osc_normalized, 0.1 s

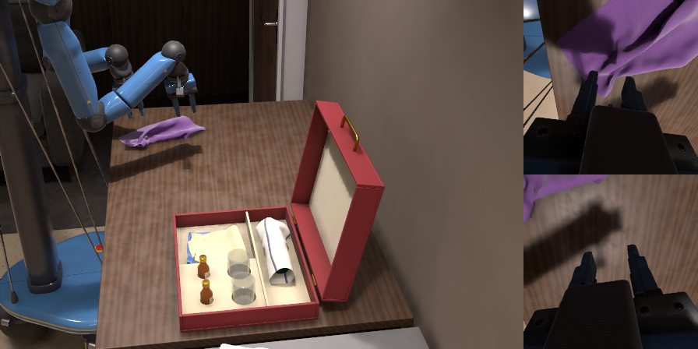R 444 -59 171, 14 16 -98, 98 11 16, 44. L 281 67 111, 20 3 -98, 97 -13 20, 34. Base. Camera 278 -2071 1172, 18 83 -53, 98 -20 1

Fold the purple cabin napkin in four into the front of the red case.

[-0.020, -0.010, -0.003, -0.005, 0.004, -0.009, 0.07, 0.031, 0.047, 0.007, 0.009, 0.009, -0.099, 0.28, 0.000, 0.000, 0.000]
